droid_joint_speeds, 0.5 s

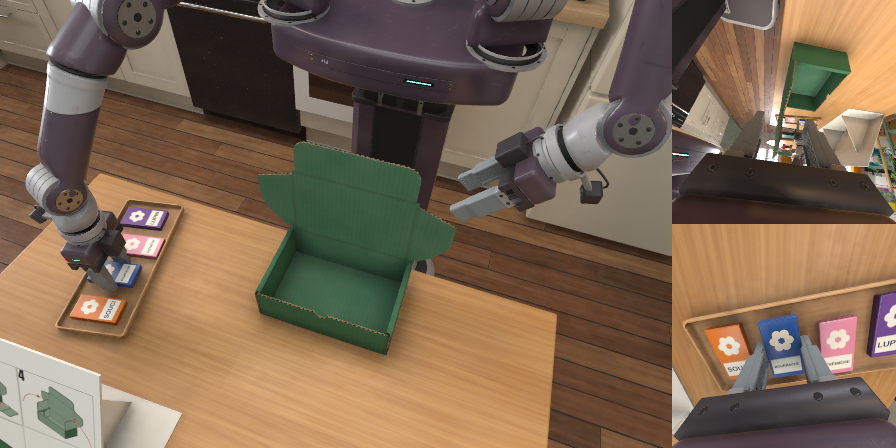R joints 22 74 16 55 1 34 -125, 518 -370 25, 0 1 -100, -98 -21 0, 45. L joints 29 11 41 108 47 52 -158, 331 191 260, 1 -64 -76, 100 1 1, 54. Torso joints 866. Base. Camera 813 163 741, -59 -21 -78, -35 94 1

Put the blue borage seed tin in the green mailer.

[-0.33, -0.71, 0.33, 0.72, -0.01, -0.34, 0.48, 0.62, 0.00, 0.00, 0.00, 0.00, 0.00, 0.00, 0.00, 0.43, 0.000, 0.000, 0.000, 0.000]
